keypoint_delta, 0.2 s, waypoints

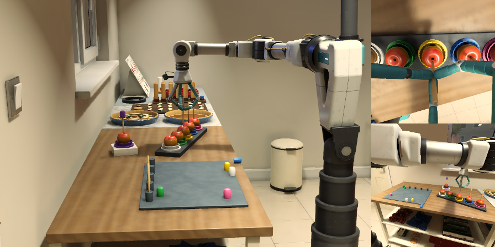R -18 450 2183, 0 100 0, 74 0 67, 2, tips 0 -7 167, 7 4 167, -7 4 167. Base. Camera 1379, 0 22 98, 100 1 0

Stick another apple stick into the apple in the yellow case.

R496513498508500504501499498t500502499i496499498m503498498 B500500500
